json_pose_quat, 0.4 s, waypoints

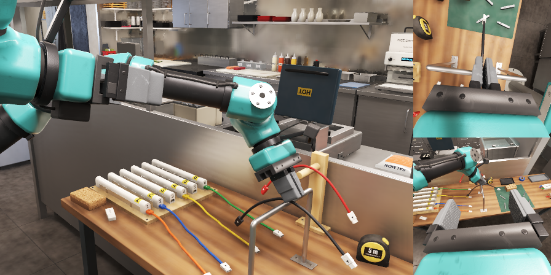R 343 -243 1321, 96 -6 -26, -2 -99 15, 94. L 684 -268 1074, 5 -60 -80, -100 -8 -1, 5. Camera 103 -666 1404, 63 72 -30, 75 -66 1
{"right": {"position": [0.343, -0.243, 1.321], "rotation": [0.066, 0.792, 0.040, 0.606], "gripper": 0.094}, "left": {"position": [0.684, -0.268, 1.074], "rotation": [0.215, 0.695, -0.644, 0.236], "gripper": 0.005}}

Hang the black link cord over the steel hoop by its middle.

{"right": {"position": [0.343, -0.244, 1.321]}, "left": {"position": [0.683, -0.268, 1.071], "rotation": [0.216, 0.692, -0.648, 0.235], "gripper": 0.015}}
